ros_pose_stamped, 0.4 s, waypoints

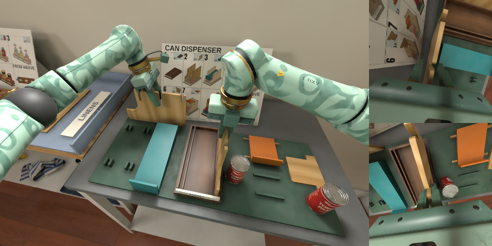R 478 -38 147, 0 0 -100, 0 -100 0, 8. L 609 205 133, 0 -34 -94, -100 0 0, 36. Base. Camera 164 16 507, 67 14 -73, 20 -98 0
right_pose: {position: {x: 0.4785, y: -0.0379, z: 0.1475}, orientation: {x: -1.000, y: -0.001, z: -0.002, w: 0.000}}
right_gripper: {position: 0.0077}
left_pose: {position: {x: 0.6085, y: 0.2049, z: 0.1334}, orientation: {x: 0.697, y: -0.696, z: 0.122, w: 0.125}}
left_gripper: {position: 0.0357}
base: {forward: 0.0000, left: 0.0000, turn_left: 0.000}

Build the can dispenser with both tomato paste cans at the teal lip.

right_pose: {position: {x: 0.4781, y: -0.0384, z: 0.1443}, orientation: {x: -1.000, y: 0.000, z: -0.002, w: 0.001}}
right_gripper: {position: 0.0000}
left_pose: {position: {x: 0.6085, y: 0.2050, z: 0.1334}, orientation: {x: 0.696, y: -0.696, z: 0.122, w: 0.125}}
base: {forward: 0.0001, left: 0.0000, turn_left: 0.000}
